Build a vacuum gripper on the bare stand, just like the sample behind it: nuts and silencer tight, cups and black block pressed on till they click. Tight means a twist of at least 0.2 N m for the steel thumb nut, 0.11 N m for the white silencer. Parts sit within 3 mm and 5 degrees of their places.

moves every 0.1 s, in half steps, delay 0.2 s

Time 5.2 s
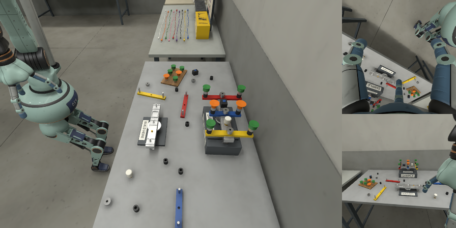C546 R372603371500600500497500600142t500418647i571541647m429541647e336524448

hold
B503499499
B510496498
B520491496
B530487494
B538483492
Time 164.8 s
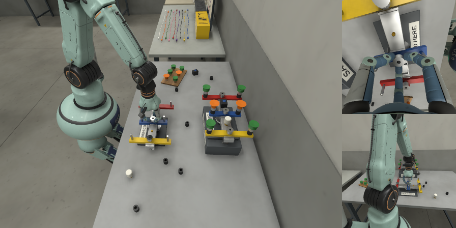C546 R472656391501600500431501572021t500481647i516509646m484509646e424526418

R500500500500550500500
R500500500500592500500m512493494
R500498500500612500500
R500498500502614501500
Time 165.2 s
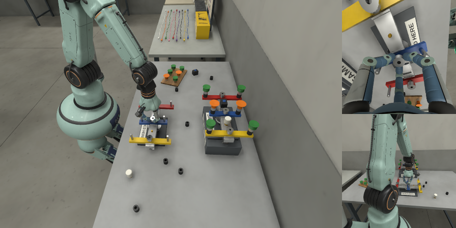C546 R472656391501600499462501592020t500482647i516509646m484510646e424526418

R500500500503614500500
R500500500500614500500
R498498499500614500500m511491494
R500500497500616500500
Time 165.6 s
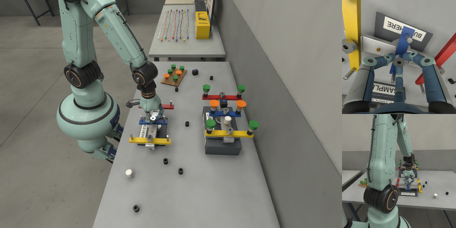C546 R472656391500600500536500593020t500482646i517509646m484510646e424526418

R500500497500616500500
R498498499501616498500t500509496i487495494
R498500499501616498500
R500500497500616500500
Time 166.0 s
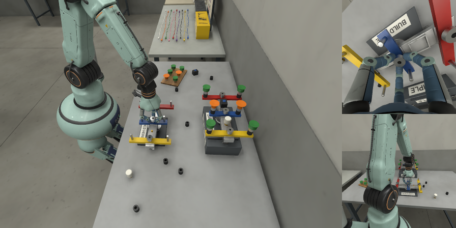C546 R472656391500600500598500521020t500483646i517509646m485510646e424526418

R500498497500614500500
R498500499501614498500
R497500497501614498500
R497498497502614501500
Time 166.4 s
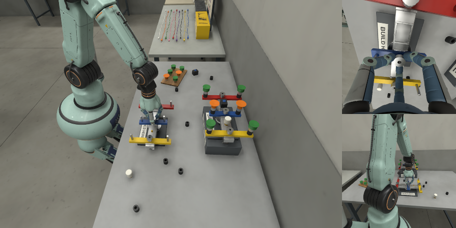C546 R472656391500600500578500438020t500483646i517509646m485510646e424526418

R498500499502616501500
R498500499500616500500i486496494m509490494
R497500500500616500500
R497500500500616500500
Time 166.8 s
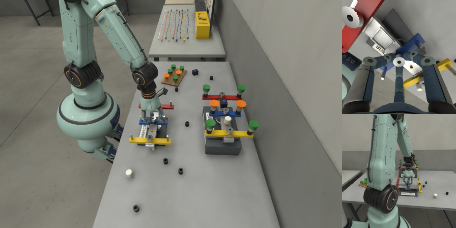C546 R472656391500600501502501400021t500482647i517509646m485509646e425526418

R497500500500614500500
R497500500500616500500
R497500500500616500500
R497500500500616500500
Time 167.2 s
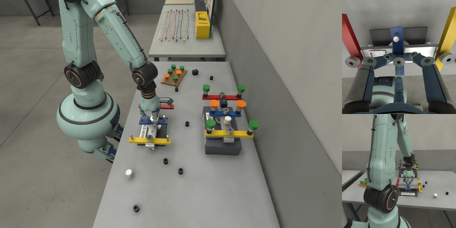C546 R472657391500600500424500435020t500482647i516509646m484508646e424526418

R499500502501614498500
R499500502501606498500t500508497i491497496m508494496
R499498502502570501500t500503499i497499499m503498499
R499498502502530501500t500499500i501500500m499500500
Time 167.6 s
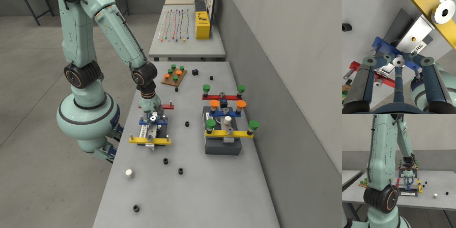C546 R472657391501600500400501505020t500482647i516509646m484508646e424526418

R499500502500508500500t500497500i503502500m497501500
Rm497501500
R500500500
Rm499501500
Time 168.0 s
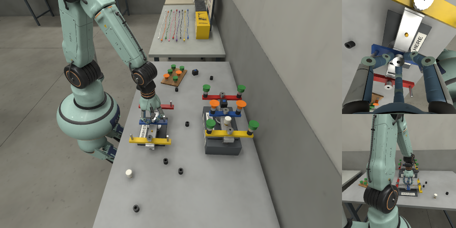C546 R472656391501600500404501528026t500479647i518510646m482509647e424526418

R500500500500492500500t500499500
R500500500500452500500
R501500498499408502500m500501500
R501500498499390502500
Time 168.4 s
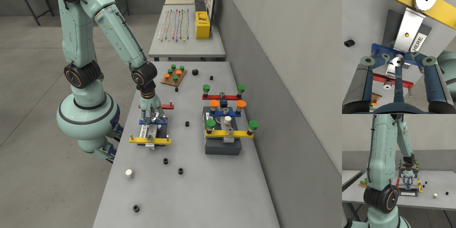C546 R472656391501600500401501512028t500477647i519511646m480510647e424526418

R500500500500384500500
R498500499500386500500
R500500497500386500500t500500499
R501500498500386500500
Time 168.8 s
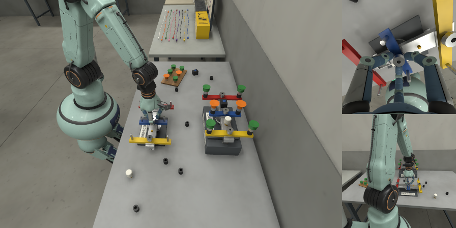C546 R472656391500600500427500432029t500477647i519511646m481511647e424526418

R500500500500386500500
R500500500500386500500
R500500500500384500500
R500500500500384500500
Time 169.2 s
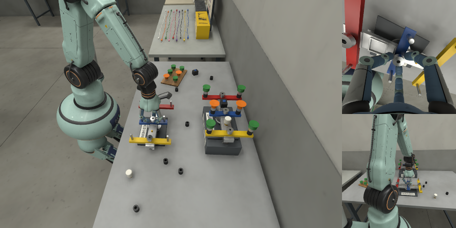C546 R472656390500600500504501400029t500477646i519511646m481511647e425526418

R500500500500384500500
R500500500500386500500
R500500500500386500500
R500500500500386500500
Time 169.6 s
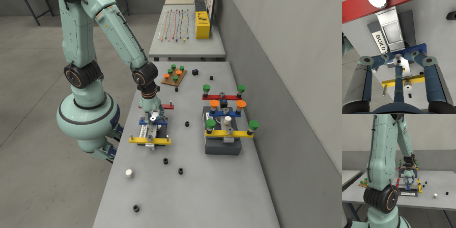C546 R472656390499600500580501440029t500477646i519511646m481511647e425526418

R500500500498384499500
R500500500498384499500
R500500500499384502500
R500500500499386502500
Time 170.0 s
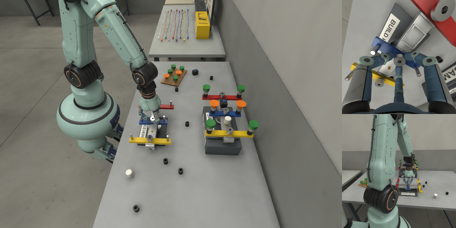C546 R472656390500600500597500524029t500477646i519511646m481511647e424526418

R500500500500386500500
R500500500500386500500
R500500500498386499500
R500500500498386499500
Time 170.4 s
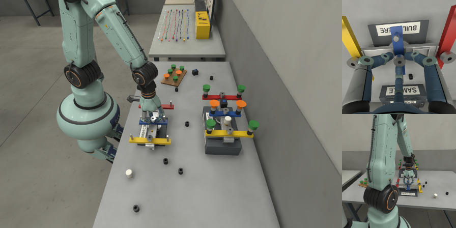C546 R472656390500600500544500590029t500477646i519511646m481511647e425526418

R500500500499386502500
R500500500499386502500
R500500500500394500500t500504500i496498500m504498500
R500500500500432500500
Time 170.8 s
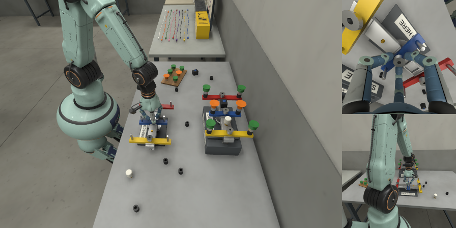C546 R472656390500600500458500591029t500477646i519511646m480511647e424526418

R500500500498472499500t500504500i496498500m505498500
Rt500504500i496498500m500500499
Rt500502499i497498499m504498498
Rt500505497i493495496m509495495
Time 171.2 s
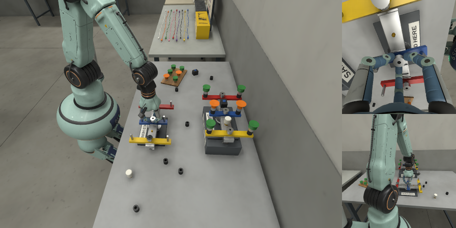C546 R472656391501600499432501573023t500481647i516510647m482510647e424526418

Rt500506497i492495495m511494495
R500500500500508500500m511495496
R500500500500548500500m510496496
R500500500502592501500
R499500502503610500500i491497496m509494495
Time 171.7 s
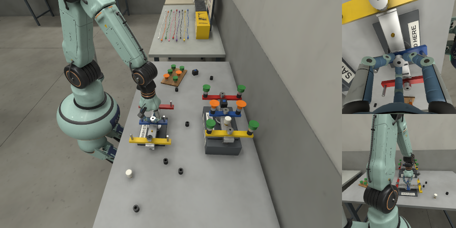C546 R472656391501600499445501583021t500482646i516508646m483510646e424526418

R499500502500614500500t500507497i489497495m510492495
R500500500500614500500t500508497i488497495m511491495
R500500500500614500500t500508496i487497494m512491494
R500500500500616500500
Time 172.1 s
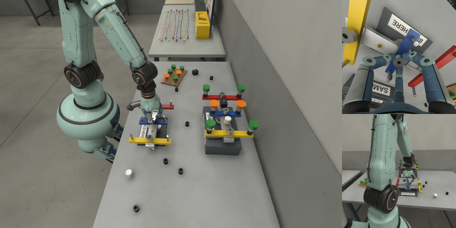C546 R472657391500600499526501597020t500482646i516508646m484510646e424526418

R500500500501616498500
R500500500501614498500
R502500501502616501500
R503500500502614501500
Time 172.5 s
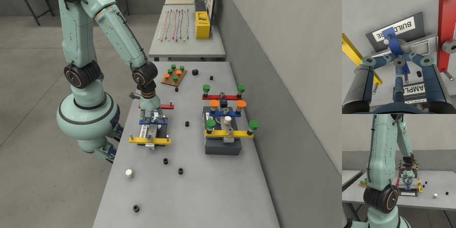C546 R472657391500600499586500551020t500482645i516508646m484510647e424526418

R501500498500614500500
R500500500501616498500
R501500498501616498500
R501500498500614500500
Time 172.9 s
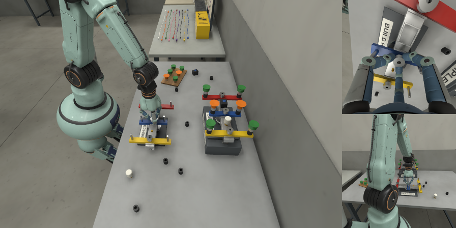C546 R472657391499600500590501456020t500482645i516508646m484510647e425526418

R501500498500614500500t500508497i487498495m511491494
R501500498501616498500
R500500497501616498500
R498500499500614500500
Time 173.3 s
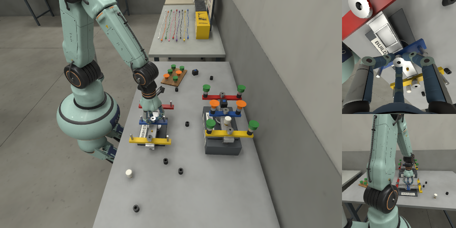C546 R473657391500600500524500403020t500481646i515508646m484509647e425526418

R500500500500614500500
R498500499501614498500
R498500499501614498500
R498500499500614500500
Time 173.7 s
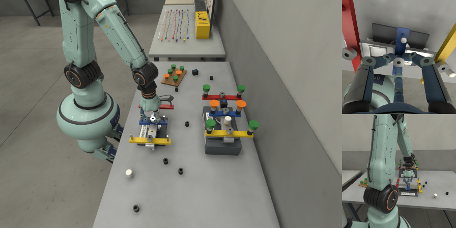C546 R473657391500600500450500414020t500481646i515508646m483509647e425526418

R498500499502614501500
R500500500500616500500t500509496i488499495
R500500500500608500500t500507497i491498496m509493495
R500500500500570500500t500502499i497499499m503498499
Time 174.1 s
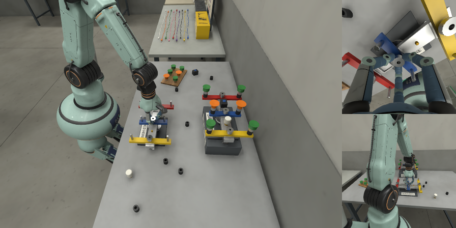C546 R472657390500600500400500494020t500482646i515508646m483509647e425526418

R500500500500528500500t500498500i501500500m499500500
R500500500500508500500t500497500i503501500m498501500
hold
hold
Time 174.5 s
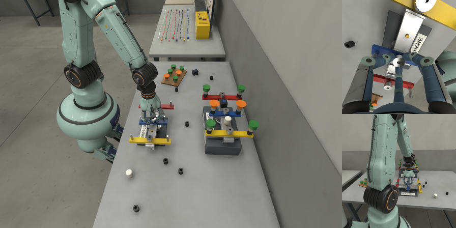C546 R472657390501600500404501527024t500480646i517508646m481510647e425526418

hold
R500500500500452500500
R500500500500404500500
R500500500500390500500i501501500m499501500
R499500502500388500500
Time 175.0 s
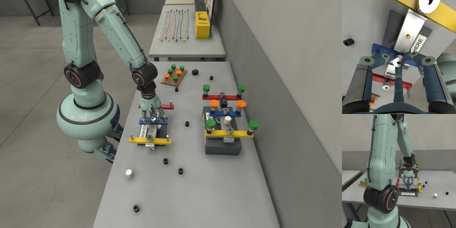C546 R472657390501600500401501512026t500478646i518509646m480510647e425526418

R499500502498388499500
R502500501498386499500
R500500500500386500500t500499501
R500500500499386502500i500501501m501500500
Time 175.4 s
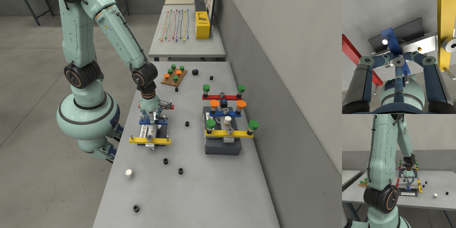C546 R472657391500600501425501433028t500478646i519510646m480511647e425526418

R500500500500388500500
R500500500500388500500
R500500500500386500500
R500500500500388500500
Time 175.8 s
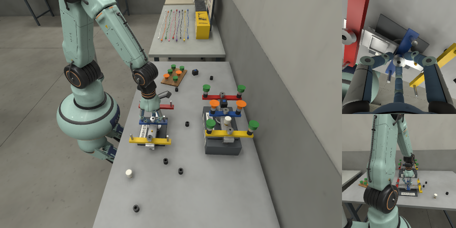C546 R472657391500600501513501401029t500477647i519511647m480511647e425526418

R500500500500388500500i501500500
R500500500498388499500
R500500500497386500500
R500500500499388502500
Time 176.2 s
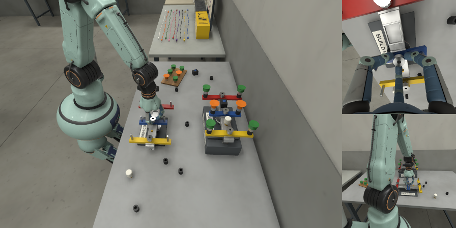C546 R472657391500600501577501436029t500477647i519511647m480511647e425526418

R500500500500388500500
R500500500500388500500
R500500500499386502500
R500500500499386502500
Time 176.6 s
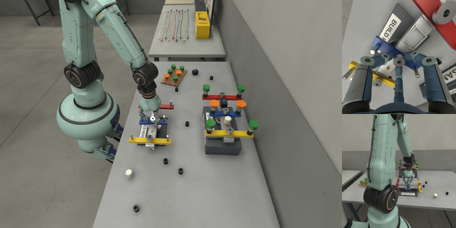C546 R472657391500600500598500517029t500477647i520511647m480511647e425526418

R500500500500388500500
R500500500500388500500
R500500500498386499500m500501500
R500500500498394499500t500506500i495497500m505498500
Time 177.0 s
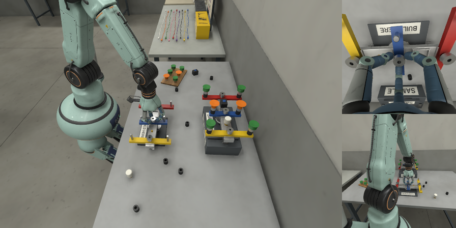C546 R472657391500600500541500591029t500477647i520511647m481511647e425526418

R500500500500434500500
R500500500500472500500t500506500i495497500m505497500
Rt500502499i497498499m503498499
Rt500506497i492495496m508496496
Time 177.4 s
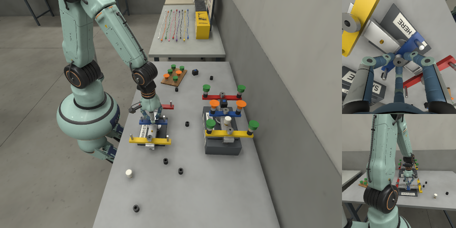C546 R472657391501600500480500598023t500481647i517510648m483510648e424526418

Rt500510495i488492493m513493493
Rt500511495i487491492m514493492
R500500500500508500500t500514493i483489490m517491490
R500500500500548500500t500523486i472483479m529484479
R500500500500592500500t500532478i462478466m538478466
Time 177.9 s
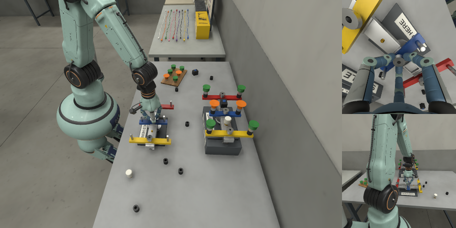C546 R472657391501600500478500598020t500482647i516510647m484509647e424526418

R498498499502610501500t500532478i462478465m537477466
R497498500502612501500
R499498502500614500500t500531479i463477466m536476467
R497498503500616500500
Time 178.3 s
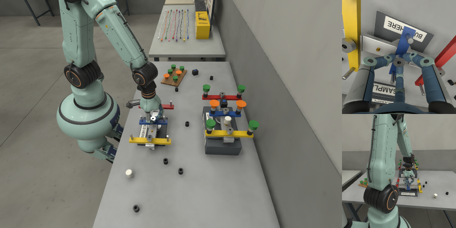C546 R472657391500600500544500590018t500484646i515509646m486511646e425526418

R497498503501616498500
R497498503501616498500
R497498503502614501500
R499498504502614501500
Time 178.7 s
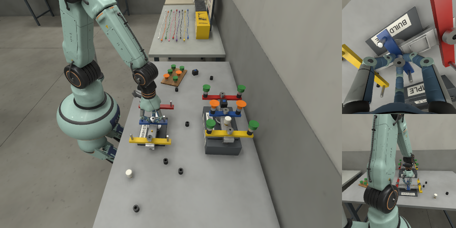C546 R472657391500600500594500533018t500484646i515509646m486511646e425526418

R499498504500614500500
R499498504501614498500m536475466
R500498503501614498500
R500498503500610500500
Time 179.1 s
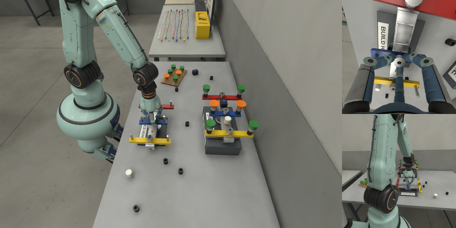C546 R472657391499600500580500440018t500484646i515510646m486511646e425526418

R500498503500590500500
R500498503501564498500
R500498503501554498500
R500498503500552500500
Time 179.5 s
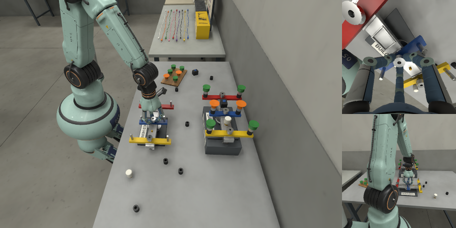C546 R472657391500600500525500403018t500484646i515510646m486511646e425526418

R502498504500552500500m535474467
R502498504500552500500
R503498503501552498500m534472467
R503498503501554498500
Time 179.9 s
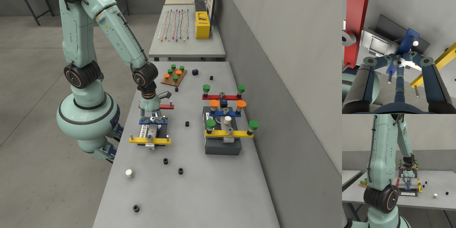C546 R472657391500600500480500402018t500484645i516508646m487512646e425526418

R503498503500554500500i461479466m532471467
R504498501500550500500
R504496501500538500500i458482465m528469468
R506496499500526500500
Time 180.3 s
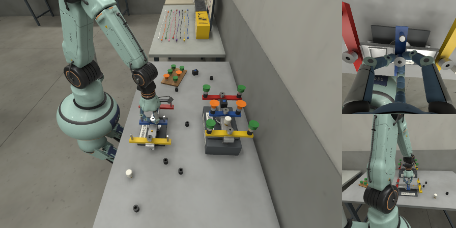C546 R472657391500600500443500417019t500484646i519505646m490514645e425526418

R507498498501520498500i456485465m527467469
R507498498500518497500t501530480i455486465m528471470
R507498498498518499500t501530480i454487464m529475471
R505498497500518500500
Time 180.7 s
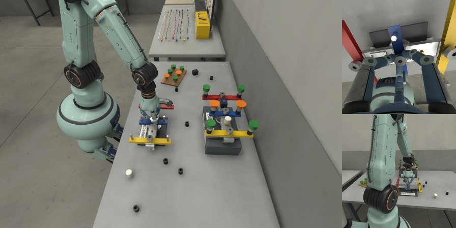C546 R472657392500600501429501430018t500484645i521504646m488506644e425526418

R501500498500494500500
Rt501530480m531478472
hold
Rt501530480
